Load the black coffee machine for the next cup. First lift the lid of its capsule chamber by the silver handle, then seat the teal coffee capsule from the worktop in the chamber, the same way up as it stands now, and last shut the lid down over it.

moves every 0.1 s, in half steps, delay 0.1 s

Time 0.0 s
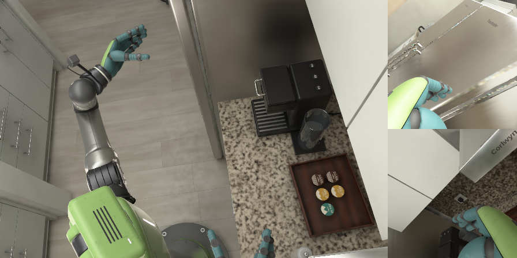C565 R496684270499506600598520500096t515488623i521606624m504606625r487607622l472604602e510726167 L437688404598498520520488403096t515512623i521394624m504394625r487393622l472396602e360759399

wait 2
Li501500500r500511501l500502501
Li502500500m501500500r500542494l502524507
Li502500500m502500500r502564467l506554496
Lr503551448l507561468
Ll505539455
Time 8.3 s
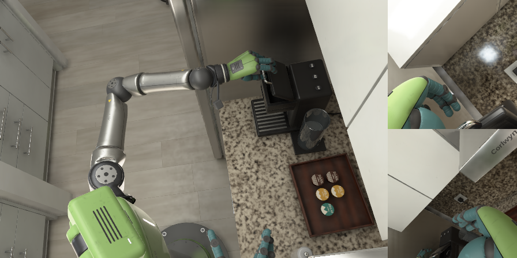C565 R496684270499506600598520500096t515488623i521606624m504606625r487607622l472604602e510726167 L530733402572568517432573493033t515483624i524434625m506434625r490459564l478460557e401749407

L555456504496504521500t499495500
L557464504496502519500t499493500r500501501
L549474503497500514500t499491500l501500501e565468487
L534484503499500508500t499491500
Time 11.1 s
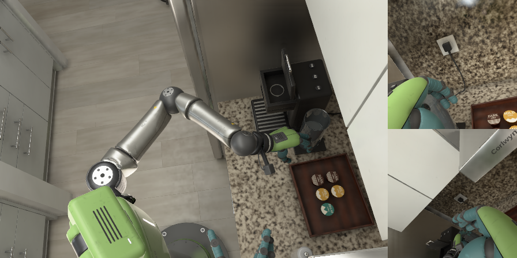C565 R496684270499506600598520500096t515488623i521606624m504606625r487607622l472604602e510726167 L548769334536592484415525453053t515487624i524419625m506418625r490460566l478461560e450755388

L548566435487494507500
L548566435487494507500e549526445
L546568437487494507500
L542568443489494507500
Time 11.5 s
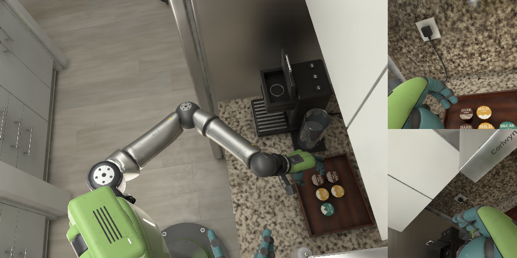C565 R496684270499506600598520500096t515488623i521606624m504606625r487607622l472604602e510726167 L558783320531592476417514447053t515487624i524419625m506418625r490460566l478461560e461761375

L537572450490494505500
L532570459492496503500
L526572463494498503500e516530462
L519560472e511522469
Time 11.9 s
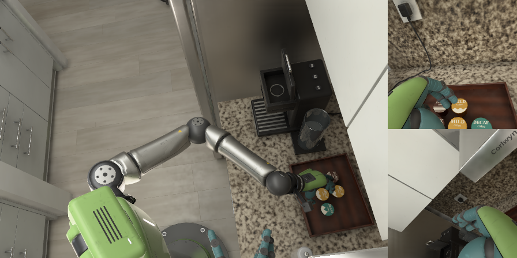C565 R496684270499506600598520500096t515488623i521606624m504606625r487607622l472604602e510726167 L565799310528591471418508444054t515487624i524419625m506418625r490460566l478461560e466769365

L512544481498498500500e506518477
L507524489
hold
L500500502
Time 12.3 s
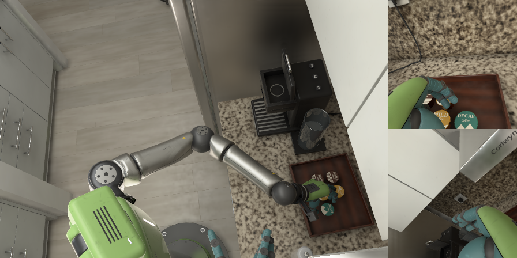C565 R496684270499506600598520500096t515488623i521606624m504606625r487607622l472604602e510726167 L567805307528591470418507443054t515487624i524419625m506418625r490460566l478461560e467771361

hold
hold
hold
L510520497
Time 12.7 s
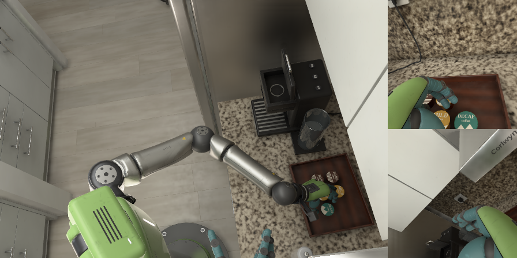C565 R496684270499506600598520500096t515488623i521606624m504606625r487607622l472604602e510726167 L567805307529591470418507443054t515487624i524419625m506418625r490460566l478461560e467771362

L519538492
L519546490
L513542493t500497500i500503500m500503500
L508534499t500494500i500505500m500505500
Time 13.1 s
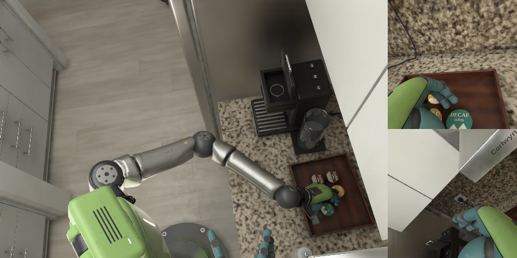C565 R496684270499506600598520500096t515488623i521606624m504606625r487607622l472604602e510726167 L571814306528591470418507443053t515487624i524419625m506419625r490460566l478461560e468775357

L502526500i500505500
L500516500t500496500i500505500m500505500
L500506500t500497500i500505500m500505500
L500500500t500497500i500505500m500505500
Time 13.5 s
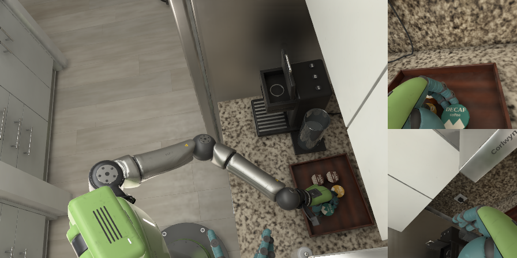C565 R496684270499506600598520500096t515488623i521606624m504606625r487607622l472604602e510726167 L571818305529591470418507443040t515481624i524426625m506425625r490460566l478461560e467777356

Lt500497500i500505500m500505500
Lt500497500i500505500m500505500
Lt500501500i500501500m500505500
Lm500505500
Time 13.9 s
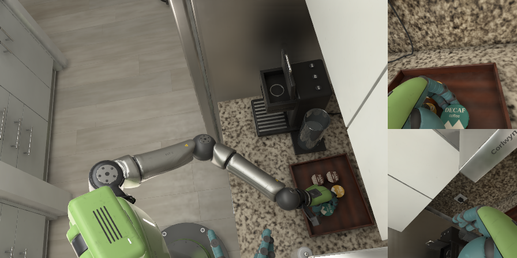C565 R496684270499506600598520500096t515488623i521606624m504606625r487607622l472604602e510726167 L571818305529591470418507443035t515480624i524430626m506431625r490460566l478461560e467777356

Lt500496499i499503499m500501499
L500496500t501489499i499505499m500501499r500500498l501499498
L500482500t500492499i500503499m500499499r500500497
L498464500m500502499r500500497l501500497e505478510
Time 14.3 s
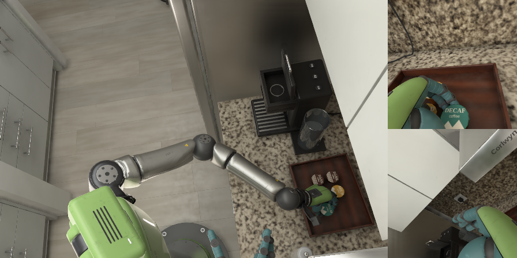C565 R496684270499506600598520500096t515488623i521606624m504606625r487607622l472604602e510726167 L571817305529591470418507443033t515479624i524430625m506431625r490460564l479460558e467776356

L492446503t501493499i500505499m500503499r500500497l500500497e504470516
L483434506500498500500m500504499r500500497e500472522
L470426523500492500500t501492499m500504499r500500497l500500498e492474535
L458424542500486498500m500504499r500500497l501499498e481474548
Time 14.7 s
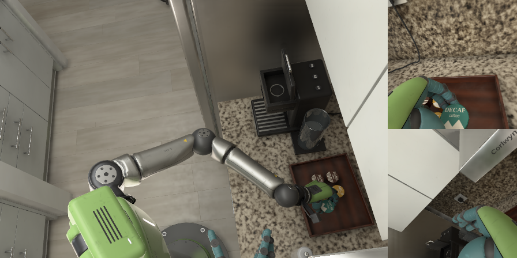C565 R496684270499506600598520500096t515488623i521606624m504606625r487607622l472604602e510726167 L567803308530591471420507440033t515479624i524431625m506431625r490460561l479460555e467770362

L452430557498484498500t501490498i499506499m500504499l501499498e473478553
L448436566498480498500t501489498m500505499r500499497l500499498e469480555
L449438568500478498500t501488498i499507499l500500498e467478552
L449440568500480498500l500499498e467478548
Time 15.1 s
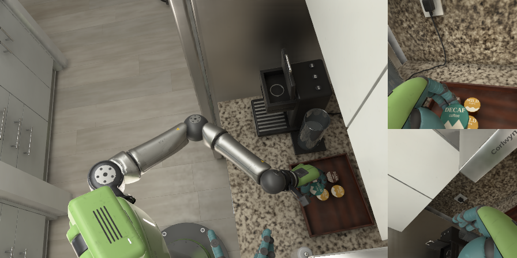C565 R496684270499506600598520500096t515488623i521606624m504606625r487607622l472604602e510726167 L555786323536590476431509428032t515479624i524431625m506431625r490460557l479459552e461765373

L449442568498480498500r499499499e466478546
L447440570498478498500l500499499e464476544
L449440568500478498500e466476540
L449440568500478498500r500498499e464476538
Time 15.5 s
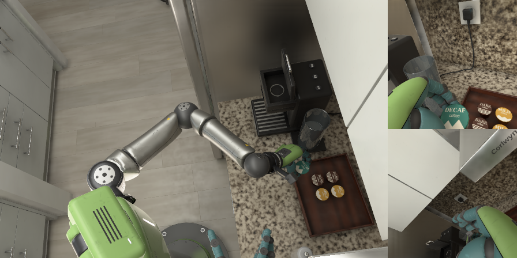C565 R496684270499506600598520500096t515488623i521606624m504606625r487607622l472604602e510726167 L545774337541589481442509419032t515479624i524431625m506431625r490459557l478458551e453760383

L449440568500480498500e464474538
L449440568500480498500e463474534
L451442571498478498500e463474532
L453444575498478498500e461474530
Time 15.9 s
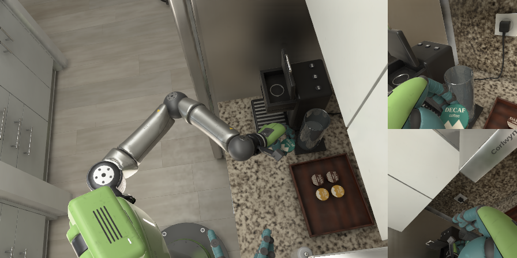C565 R496684270499506600598520500096t515488623i521606624m504606625r487607622l472604602e510726167 L533760354546588488458510410032t515479624i524431625m506431625r490457556l478458551e445755391

L460452580498478500500e463476528
L467458588498478504500e462476526
L480470595497480506500
L490482598495482509500
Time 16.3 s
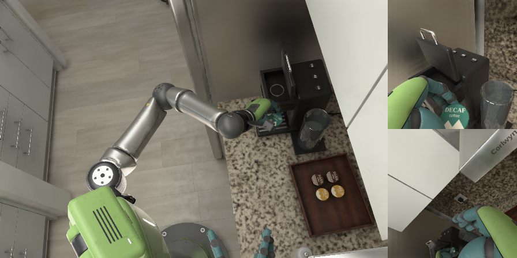C565 R496684270499506600598520500096t515488623i521606624m504606625r487607622l472604602e510726167 L527752372546589493471507405032t515479624i524431625m506431625r490457556l478458551e437750397

L500494600495482511500
L508502596495486511500
L511506583497490510500
L511508571497494510500e498486502
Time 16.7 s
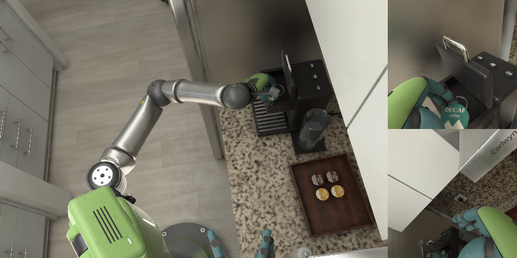C565 R496684270499506600598520500096t515488623i521606624m504606625r487607622l472604602e510726167 L528752393539592494481501402032t515479624i524431625m506431625r490457556l478458551e434748398

L512508559497498510500
L509506547497498508500
L507504525
L503502508
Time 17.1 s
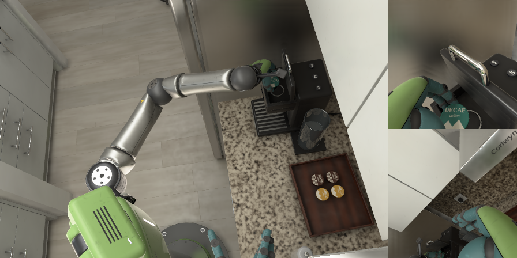C565 R496684270499506600598520500096t515488623i521606624m504606625r487607622l472604602e510726167 L530753403533594492482498402032t515479624i524431625m506431625r490457556l478458551e434746398

hold
hold
L508514501
L516528502
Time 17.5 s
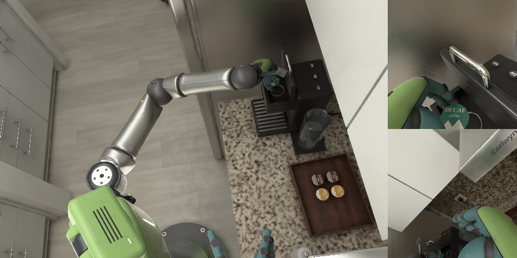C565 R496684270499506600598520500096t515488623i521606624m504606625r487607622l472604602e510726167 L530754403534594492482498402032t515479624i524431625m506431625r490457556l478458551e435747398

L519536504500500498500
L519538504
L512532503500500498500
L506524501
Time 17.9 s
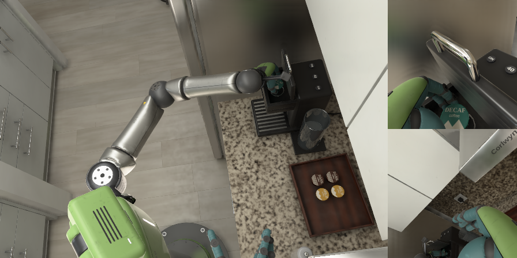C565 R496684270499506600598520500096t515488623i521606624m504606625r487607622l472604602e510726167 L534762403534594492482498402032t515479624i524431625m506431625r490457556l478458551e436751397

L502520502
L502516500t502491499i499505499m500504499
L500508500t501497500i500502500m500501500
L498500500t500501500i500499500m500499500
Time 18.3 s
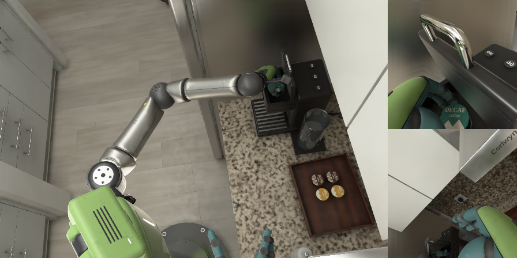C565 R496684270499506600598520500096t515488623i521606624m504606625r487607622l472604602e510726167 L535765404535593492482498402033t516479624i524431626m506431625r490457556l478458551e435752397

Lt499501500i500499500m500498500
Lt499502500i500498500m500498500
Lt500502500i500497500m500497500
Lt500505500i500493500m500493500r500501501l500501501
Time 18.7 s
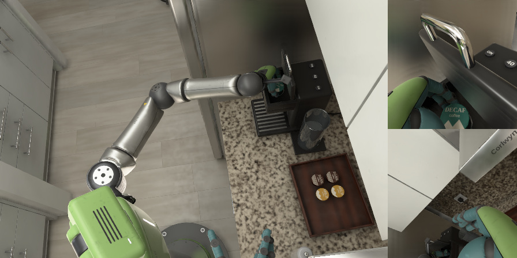C565 R496684270499506600598520500096t515488623i521606624m504606625r487607622l472604602e510726167 L535765404535593492482498402039t515482624i524428626m506428625r490457556l478458551e435752397

Lt500508500i500490500m500490500r500503503
Lt500505500r500502506l500502505
Li499496500r500501504l500501504
Lr500500503l501502504
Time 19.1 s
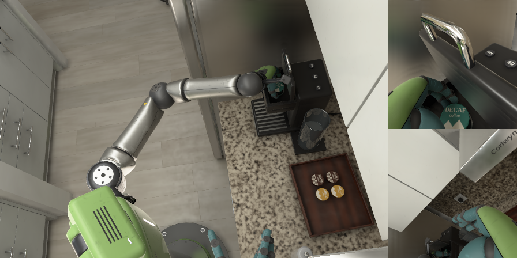C565 R496684270499506600598520500096t515488623i521606624m504606625r487607622l472604602e510726167 L534765404535593492482498402053t515487624i524419626m506419625r490460561l478460555e435752397

Lr500500502l501501503
Lr500500502
L500498500r500500502
L498484500r500500502l500500502
L494470499502502500500r500500502
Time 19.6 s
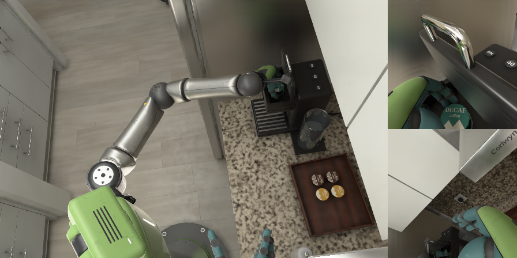C565 R496684270499506600598520500096t515488623i521606624m504606625r487607622l472604602e510726167 L534763404535593492482498402053t515487624i523419626m506419625r490460564l479461559e435752397

L484458498506510497500r500500502
L472450497510516497500e468480517
L470454497514522497500e460482520
L476464496516526494500
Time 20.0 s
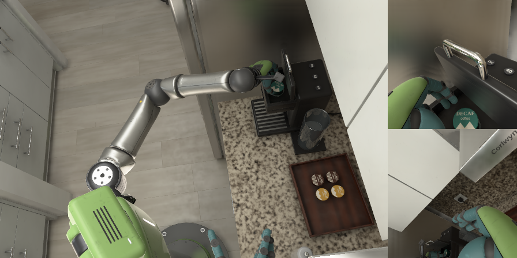C565 R496684270499506600598520500096t515488623i521606624m504606625r487607622l472604602e510726167 L529753403536593495469508405053t515487624i523419626m506419625r490460566l478461559e430748400

L479472496517528494500
L481476496520530496500
L481478496517530494500
L484478498517528494500
